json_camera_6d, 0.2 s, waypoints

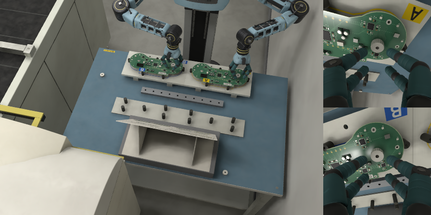R 55 -235 1791, -2 58 82, 89 39 -25, 31, tips 19 -24 131, 19 23 131, -19 22 131, -19 -23 131. L 410 -174 1741, 3 76 65, 100 -4 0, 30, tips 19 23 131, 19 -23 131, -19 -23 131, -19 23 131. Base. Camera 1526, -3 -50 -86
{"right": {"position": [0.055, -0.235, 1.791], "rotation": [0.462, -0.719, 0.520, 0.886, 0.388, -0.251], "gripper": 0.031, "thumb": [0.019, -0.024, 0.131], "index": [0.019, 0.023, 0.131], "middle": [-0.019, 0.022, 0.131], "ring": [-0.019, -0.023, 0.131]}, "left": {"position": [0.410, -0.174, 1.741], "rotation": [-0.027, -0.648, 0.761, 0.999, -0.037, 0.004], "gripper": 0.030, "thumb": [0.019, 0.023, 0.131], "index": [0.019, -0.023, 0.131], "middle": [-0.019, -0.023, 0.131], "ring": [-0.019, 0.023, 0.131]}, "base": [0.000, 0.000, 0.000]}

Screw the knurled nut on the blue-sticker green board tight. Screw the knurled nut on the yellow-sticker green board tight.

{"right": {"position": [0.063, -0.233, 1.790], "rotation": [-0.032, -0.809, 0.586, 0.999, -0.042, -0.003], "gripper": 0.031, "thumb": [0.019, -0.024, 0.130], "index": [0.019, 0.023, 0.131], "middle": [-0.019, 0.022, 0.130], "ring": [-0.019, -0.023, 0.131]}, "left": {"position": [0.420, -0.177, 1.742], "rotation": [-0.641, -0.454, 0.619, 0.737, -0.589, 0.331], "gripper": 0.031, "thumb": [0.019, 0.023, 0.132], "index": [0.019, -0.023, 0.130], "middle": [-0.019, -0.023, 0.131], "ring": [-0.019, 0.023, 0.131]}, "base": [0.000, 0.000, 0.000]}
